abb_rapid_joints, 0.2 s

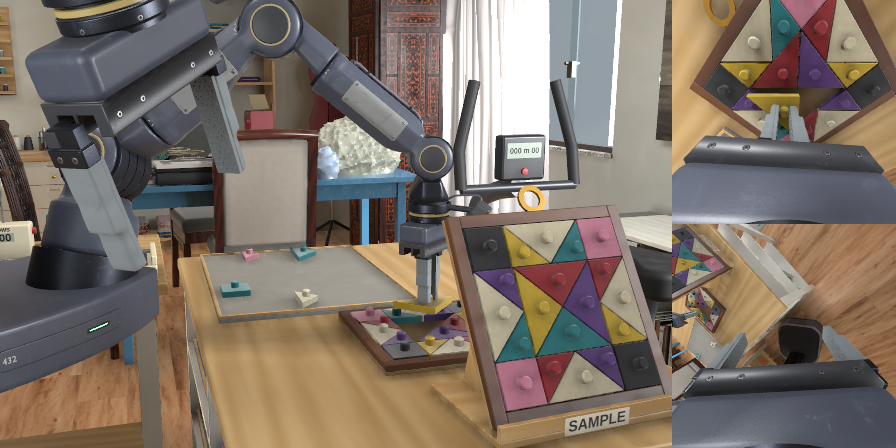R joints 6 43 9 42 -3 95 -3, 603 -236 1125, 0 39 -92, 4 -92 -39, 110. L joints 12 45 -25 77 0 50 -35, 509 449 866, 0 0 -100, -10 -99 0, 14. Torso joints 531. Base. Camera 919 -591 1197, -48 86 -19, 87 49 -1
T_ROB_R: MoveAbsJ [6.4,43.0,8.6,41.8,-3.1,95.5,-2.7], vmax, fine, tool0;
T_ROB_R: g_MoveTo 110.0;
T_ROB_L: MoveAbsJ [12.1,45.3,-25.3,76.9,0.2,50.5,-35.0], vmax, fine, tool0;
T_ROB_L: g_MoveTo 14.2;
Set_torso [530.8];
Set_base [0.0,0.0,0.0];

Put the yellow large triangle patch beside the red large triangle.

T_ROB_L: MoveAbsJ [12.9,47.0,-24.9,76.6,0.5,48.9,-35.1], vmax, fine, tool0;
T_ROB_L: g_MoveTo 12.8;
Set_base [0.1,0.0,0.0];
